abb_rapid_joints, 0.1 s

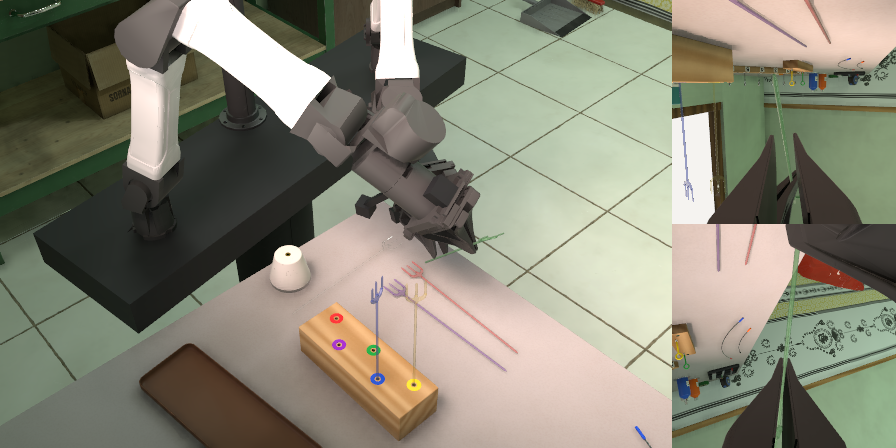R joints 15 14 107 5 83 23, 527 -134 163, 74 32 -59, -10 92 38, 2. L joints 50 34 112 -40 109 10, 464 -108 102, 83 -49 -26, 48 87 -9, 15. Camera 892 -798 874, -50 55 -67, 76 65 -3
T_ROB_R: MoveAbsJ [15.3,14.1,107.3,5.1,83.4,23.2], vmax, fine, tool0;
T_ROB_R: g_MoveTo 1.8;
T_ROB_L: MoveAbsJ [50.1,34.2,111.9,-40.1,109.0,10.4], vmax, fine, tool0;
T_ROB_L: g_MoveTo 14.6;

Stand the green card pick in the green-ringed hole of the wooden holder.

T_ROB_R: MoveAbsJ [15.3,14.4,107.1,4.8,83.4,23.1], vmax, fine, tool0;
T_ROB_R: g_MoveTo 0.0;
T_ROB_L: MoveAbsJ [50.1,34.2,112.2,-40.1,109.0,10.4], vmax, fine, tool0;
T_ROB_L: g_MoveTo 16.6;
